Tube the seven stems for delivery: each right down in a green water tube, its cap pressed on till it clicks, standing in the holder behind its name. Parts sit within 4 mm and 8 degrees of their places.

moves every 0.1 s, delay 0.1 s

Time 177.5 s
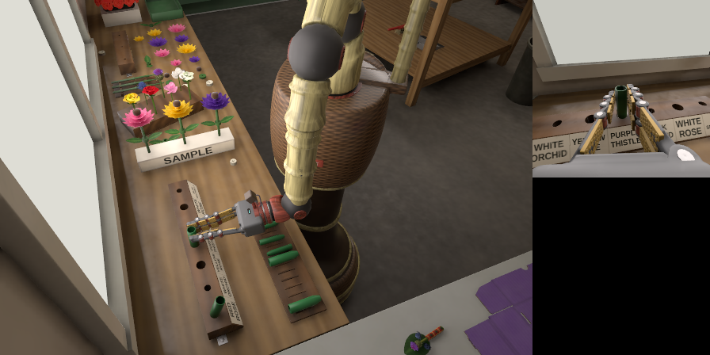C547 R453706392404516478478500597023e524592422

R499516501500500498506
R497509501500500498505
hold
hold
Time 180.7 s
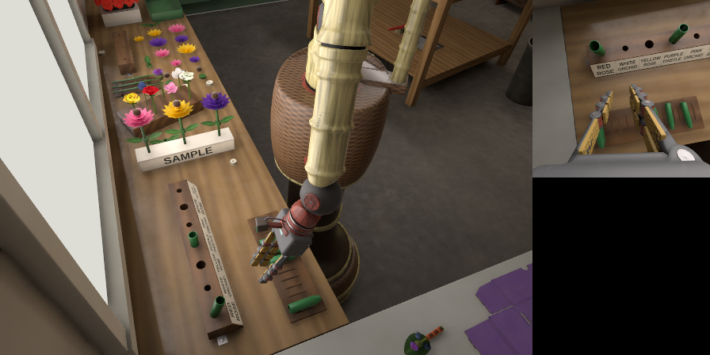C547 R498701363459591491477499597035e534544415

R528508481504495480500
R526509484505495481500
R522509487505495481500
R519509489505496481500
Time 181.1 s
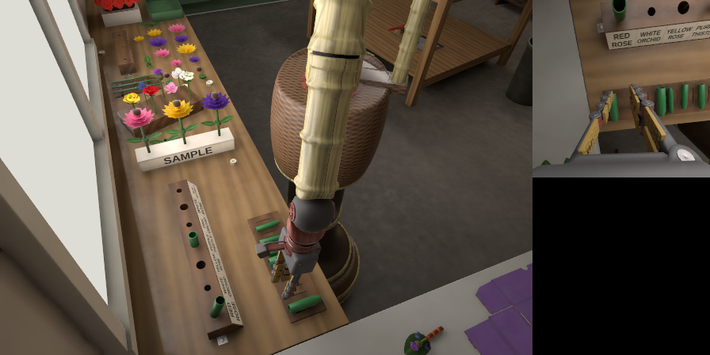C547 R511705353488599497470499595035e530545407

R513509493504497483500
R507508496504497486500
R503506498503498490500
R502503499502499492500
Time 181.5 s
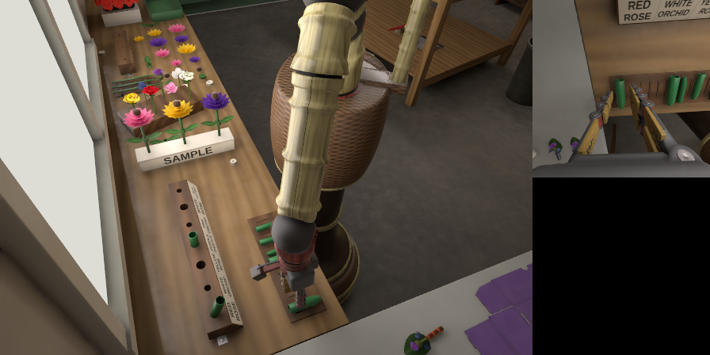C547 R517709350509599504465499594035e525551403

R501501501
hold
hold
hold
